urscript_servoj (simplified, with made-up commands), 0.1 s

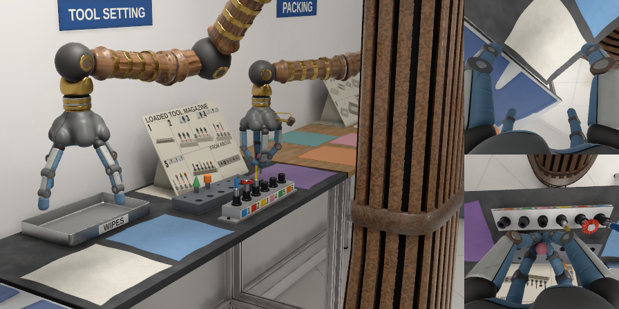R joints 80 40 -127 115 30 -88 10, 426 -180 133, 1 0 -100, 73 69 1, 9, tips 0 -14 178, 15 0 179, 0 15 178, -14 0 179. L joints -23 43 99 108 -43 -97 5, 438 569 231, 0 0 -100, 0 -100 0, 195, tips 0 110 179, 110 0 179, 0 -110 179, -110 0 179. Torso joints 695. Base. Camera -584 1523 648, 53 -81 -24, -84 -55 0
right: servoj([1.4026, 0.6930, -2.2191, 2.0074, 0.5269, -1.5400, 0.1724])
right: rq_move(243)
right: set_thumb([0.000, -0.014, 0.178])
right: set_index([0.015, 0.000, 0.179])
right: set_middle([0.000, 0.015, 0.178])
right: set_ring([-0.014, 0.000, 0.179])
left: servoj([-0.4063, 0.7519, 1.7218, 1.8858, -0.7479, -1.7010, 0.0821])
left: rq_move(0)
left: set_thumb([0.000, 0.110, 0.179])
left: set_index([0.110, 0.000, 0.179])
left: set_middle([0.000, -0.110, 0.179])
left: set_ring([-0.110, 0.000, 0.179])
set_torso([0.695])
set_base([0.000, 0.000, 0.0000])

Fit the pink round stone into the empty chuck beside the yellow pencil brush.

right: servoj([1.4208, 0.7007, -2.2559, 2.0227, 0.5198, -1.5335, 0.1903])
right: rq_move(255)
right: set_thumb([0.000, 0.004, 0.166])
right: set_index([-0.014, 0.000, 0.159])
right: set_middle([-0.001, -0.012, 0.160])
right: set_ring([0.014, -0.001, 0.160])
set_base([0.000, 0.000, 0.0003])
